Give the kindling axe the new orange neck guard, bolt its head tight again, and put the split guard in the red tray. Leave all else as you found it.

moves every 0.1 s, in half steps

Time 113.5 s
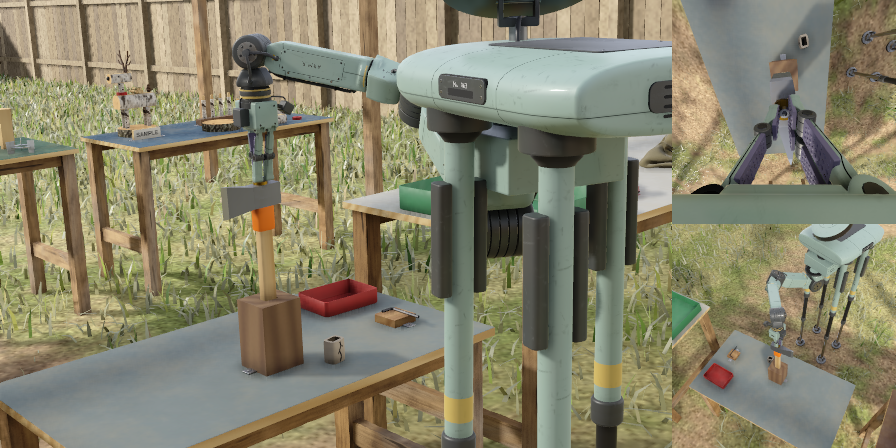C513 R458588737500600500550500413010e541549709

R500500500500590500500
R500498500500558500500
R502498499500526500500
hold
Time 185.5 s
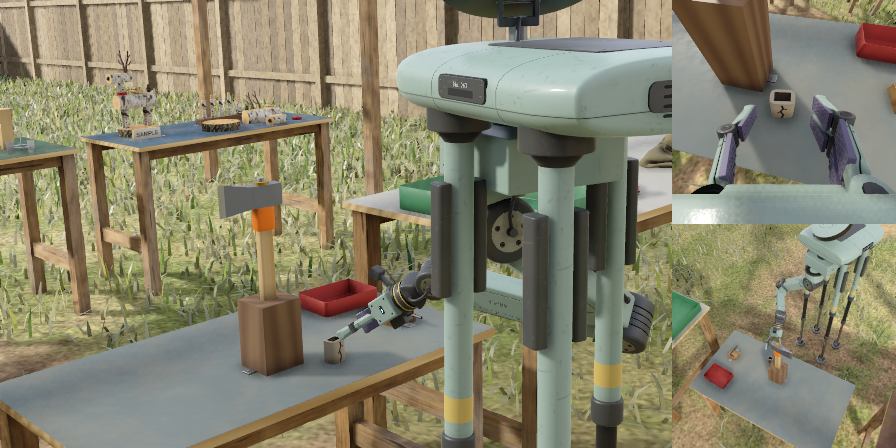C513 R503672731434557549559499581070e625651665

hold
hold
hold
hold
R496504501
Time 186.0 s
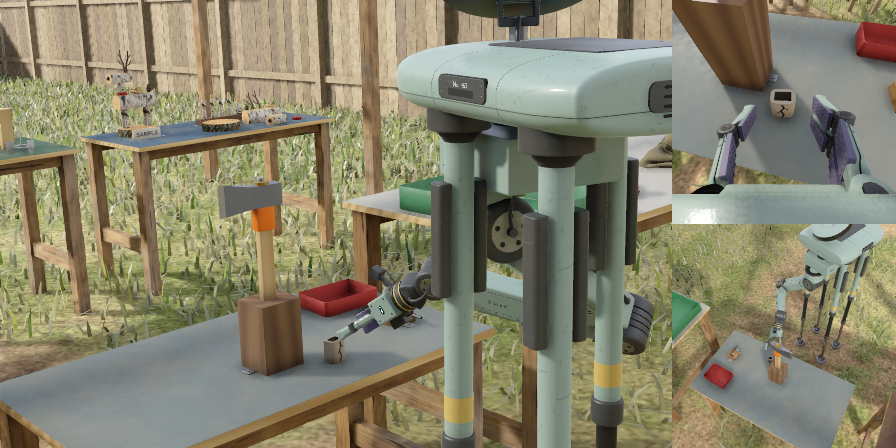C513 R503672731434557549559499581070e625651665

R491510505498502501500
R480522510
R472532517498504501496
R465540521
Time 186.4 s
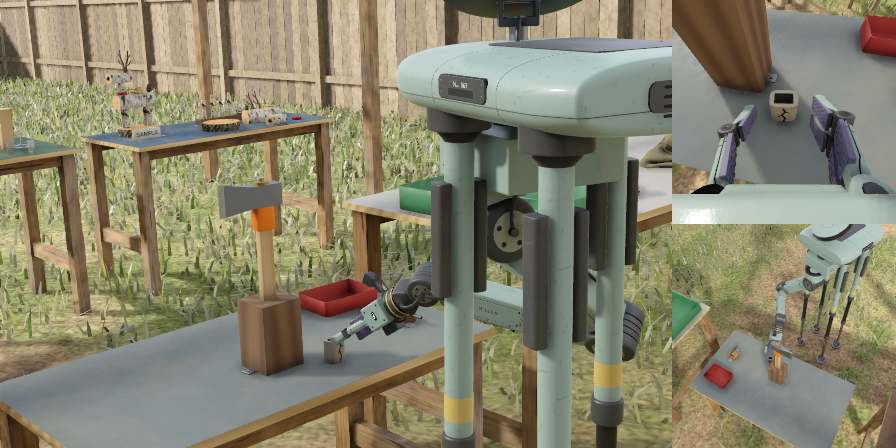C513 R498677733435557549561501580067e621654667

R463540524500502500495
R468536524
R475532520
R483522513
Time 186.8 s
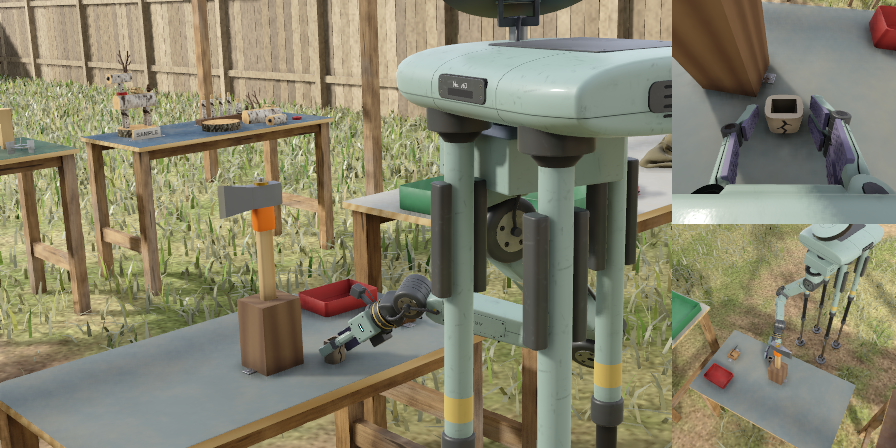C513 R492684738435558550561501579064e614659669

R490512507
hold
hold
R500500500500500500475
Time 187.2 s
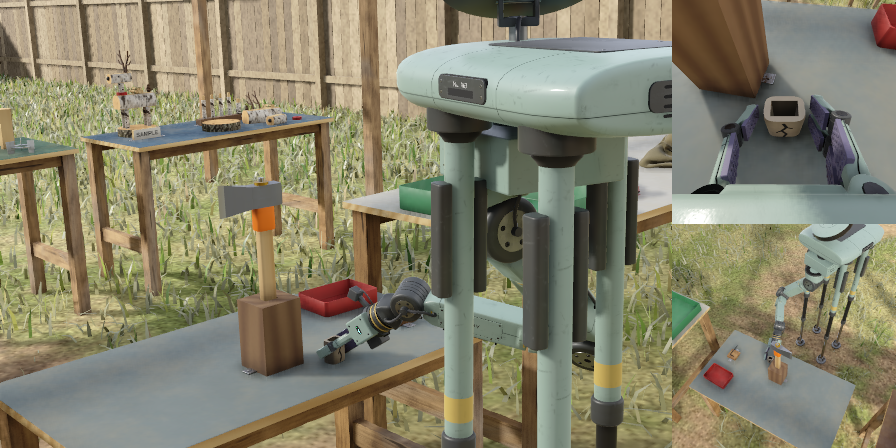C513 R491685739435557550561500579064e613660670

hold
hold
hold
hold
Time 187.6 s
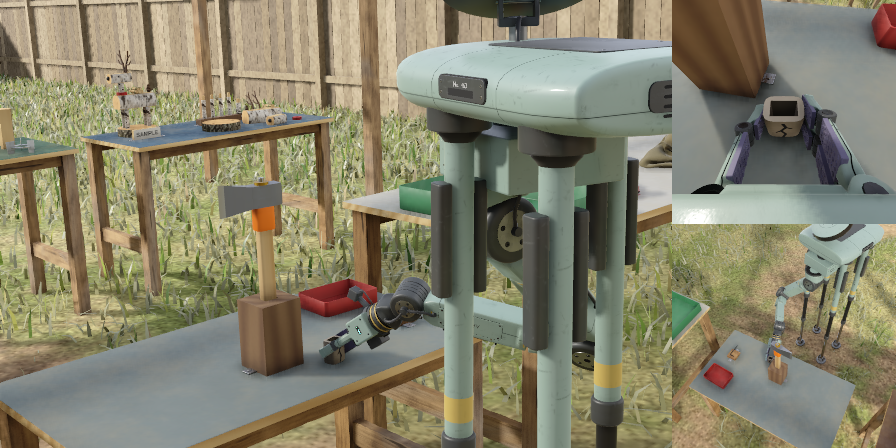C513 R491685739435557550561500579043e613660670

hold
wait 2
R500492500
R501480502
R500460508500502500500
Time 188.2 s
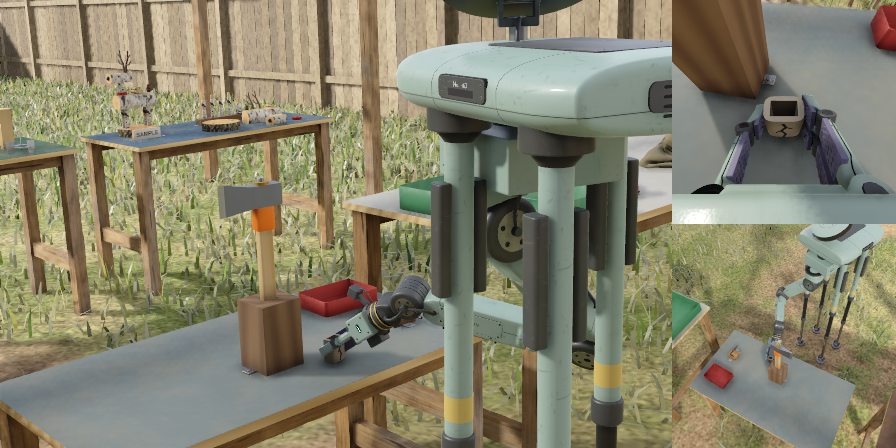C513 R492683739435558550561500579043e613660670

R498444520
R497448547500504500500
R500464577500508500500e483480553
R502480602500510500500e476478558
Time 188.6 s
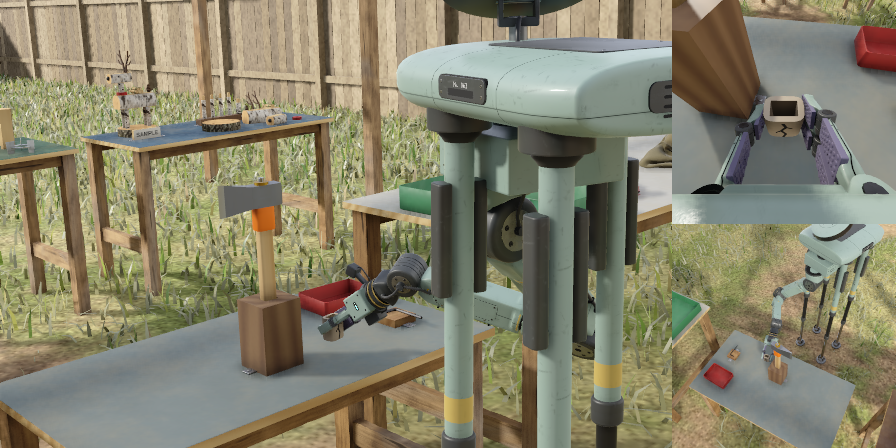C513 R491674748437558551563501577043e610657679

R502488616502512501500e471476557
R501492627502512501500
R501494627502514501500
R501494634500514500500
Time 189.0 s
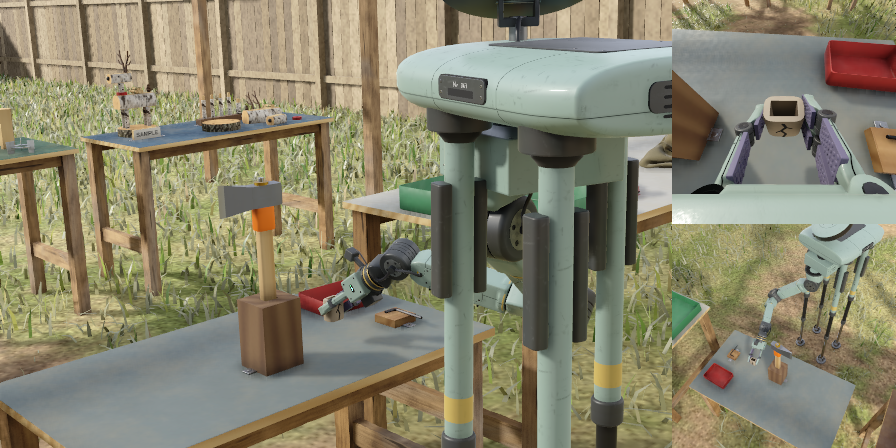C513 R491672773441558556569501572043e604651691

R502494631502514499500
R502494631502514501500e452458561
R502494631502514501500
R503494633502514499500
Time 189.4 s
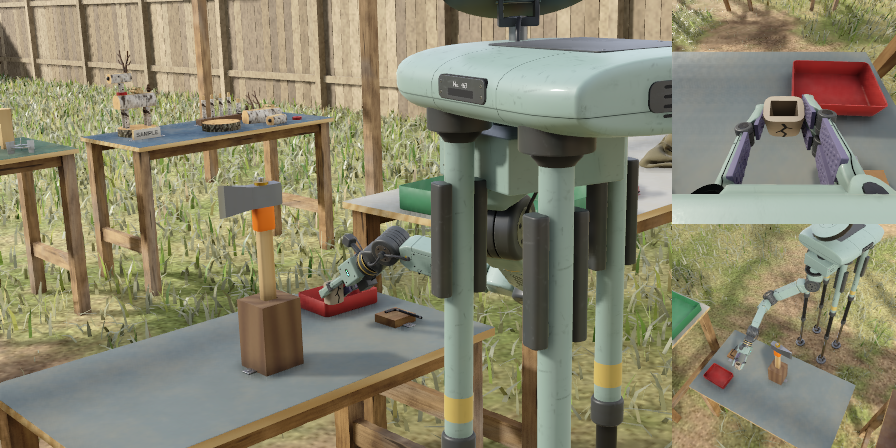C513 R491671799446558561576501565043e594642704

R503494633502514499500
R503494620502514499500
R503496612502512499500
R503510591502510499500
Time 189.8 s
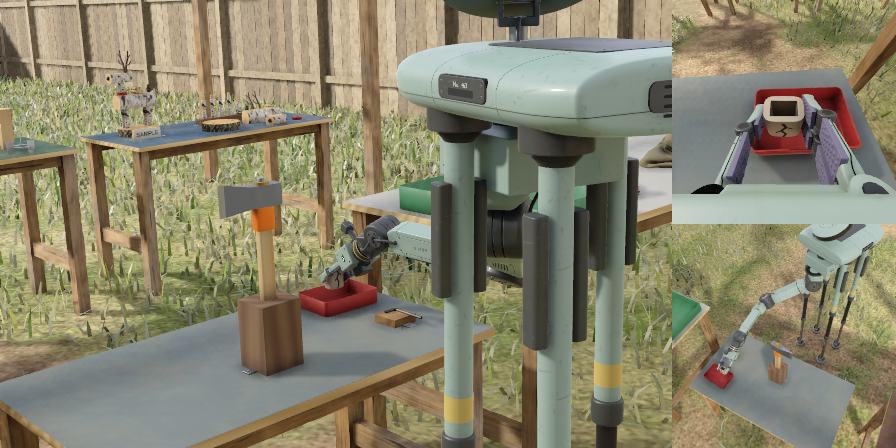C513 R491669824452558566581501559043e579632715

R504526568502508499500
R504548541
R503562518
R503562503
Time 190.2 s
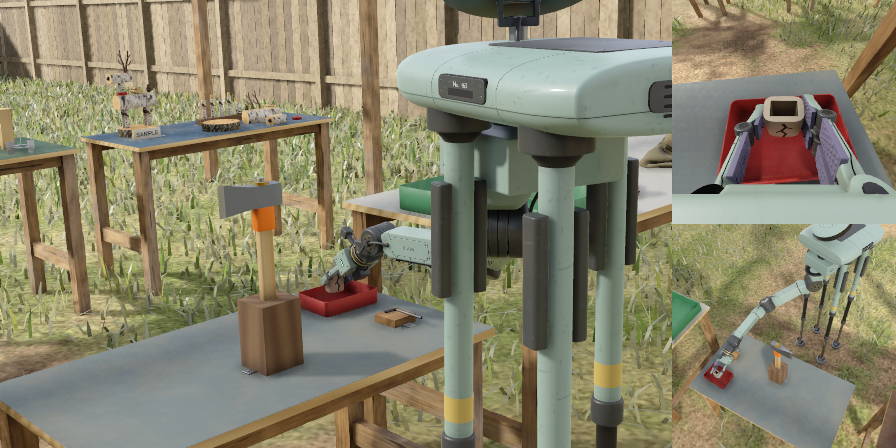C513 R491677834454557568583500556043e567630717

R504548501
R502532499
R502518499
hold
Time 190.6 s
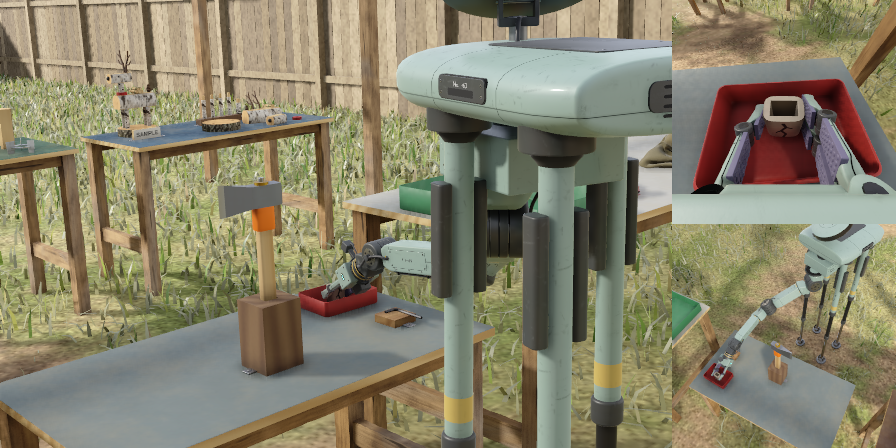C513 R491684834454557568583500556043e565632716

hold
R502504499498500501516
hold
hold
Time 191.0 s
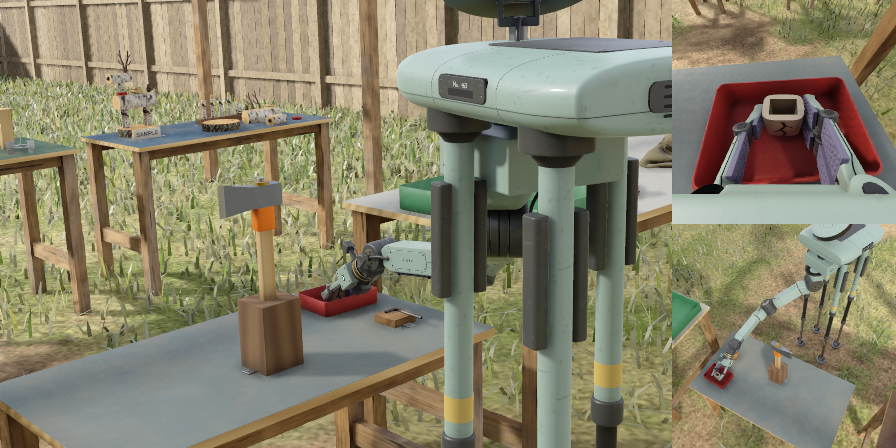C513 R492685834454557568583501556049e565633716

hold
hold
hold
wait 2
R500494500
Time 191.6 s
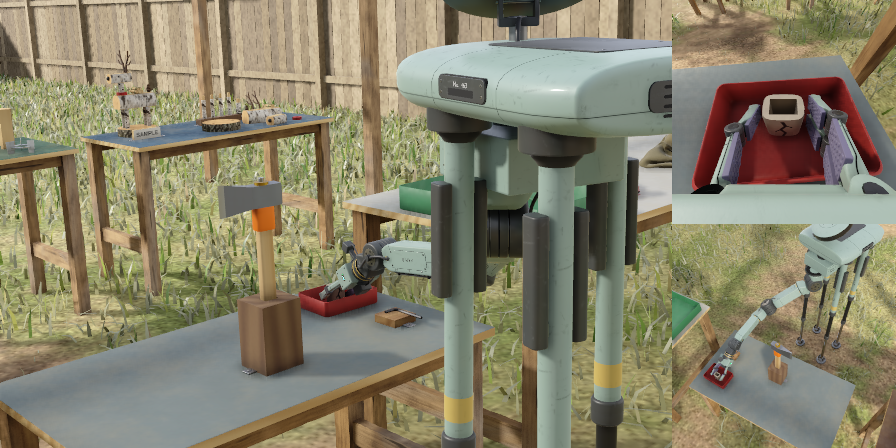C513 R492685834454557568583501556059e565632716

R501484498
R503462495
R507440489500500500505
R516420476
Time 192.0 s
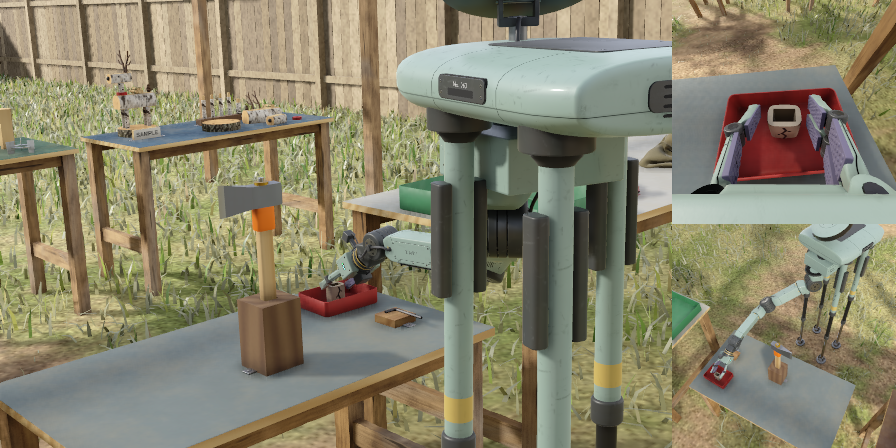C513 R493676832454557568583501556062e570631716

R528414462500500500514
R541414444
R549422429500500500516e599500474
R550432424
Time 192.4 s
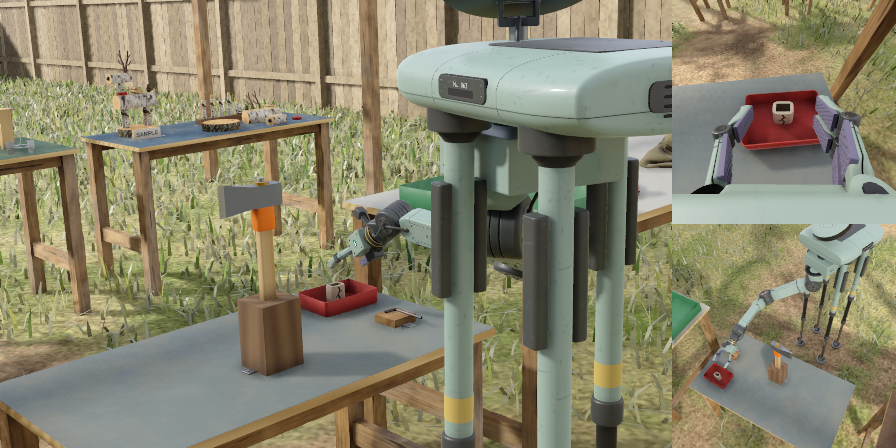C513 R501659820454557568583500555080e588631713

R549436427500498500512
R542448437
R534458452
R520474469
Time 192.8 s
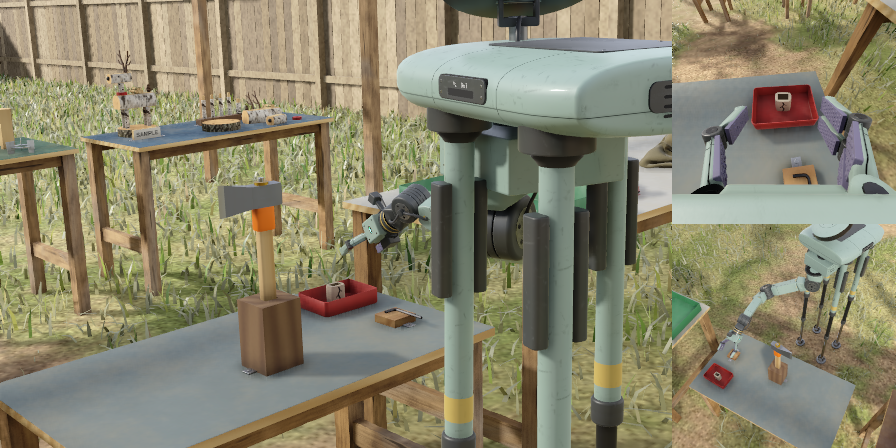C513 R509648808454557568583500556089e601631706

R510486484498500499500
R502496493
hold
hold
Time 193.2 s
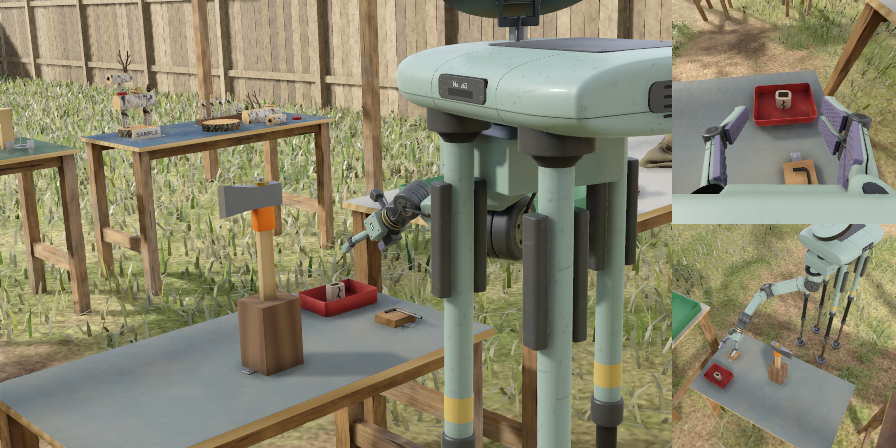C513 R510647807454558568583500556089e603631706

hold
hold
hold
hold
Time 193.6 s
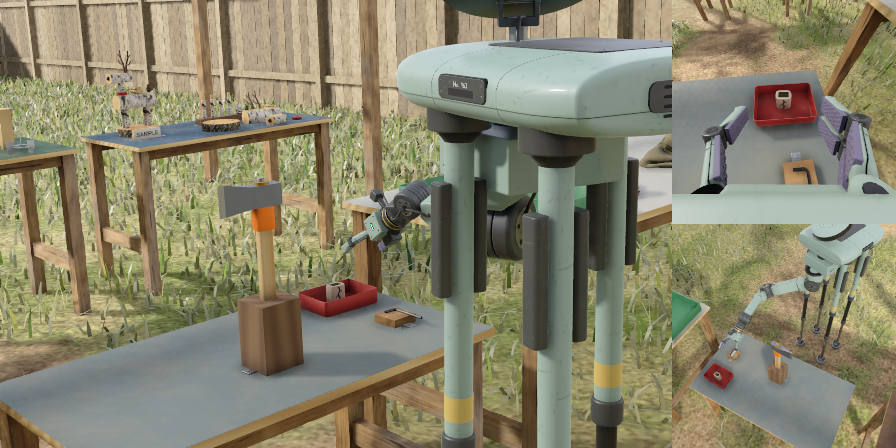C513 R510647807454558568583500556089e603631706

hold
hold
hold
hold
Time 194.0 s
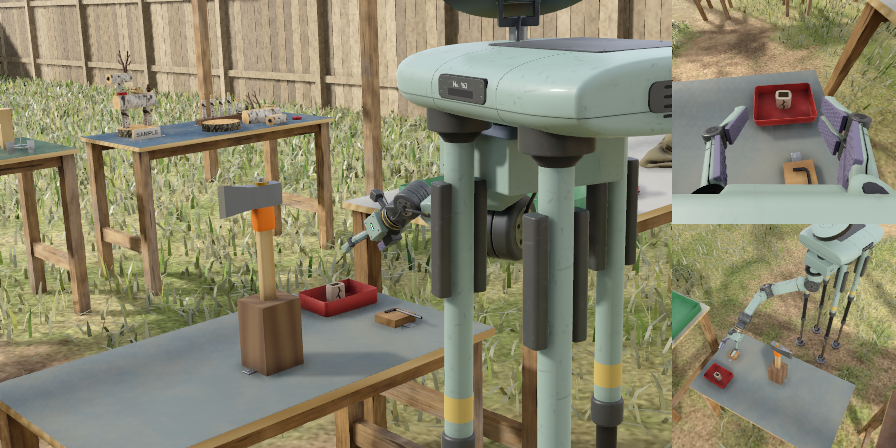C513 R510647807454558568583500556089e603631706

done
